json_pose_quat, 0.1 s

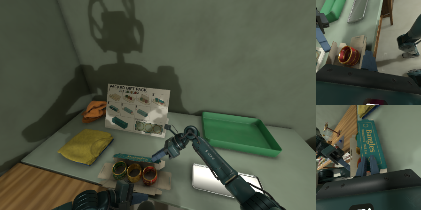R 437 -17 78, -14 82 -56, 84 -20 -50, 11. L 298 31 41, 24 -76 -61, -78 23 -58, 0. Base. Head -5 34. Camera 117 -7 598, 82 -7 -57, -8 -100 0
{"right": {"position": [0.437, -0.017, 0.078], "rotation": [0.436, -0.754, -0.459, -0.173], "gripper": 0.011}, "left": {"position": [0.298, 0.031, 0.041], "rotation": [0.097, 0.449, -0.777, 0.431], "gripper": 0.000}, "base": [0.000, 0.000, 0.000], "head": [-0.081, 0.602]}

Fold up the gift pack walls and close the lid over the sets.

{"right": {"position": [0.438, -0.018, 0.078], "gripper": 0.051}}
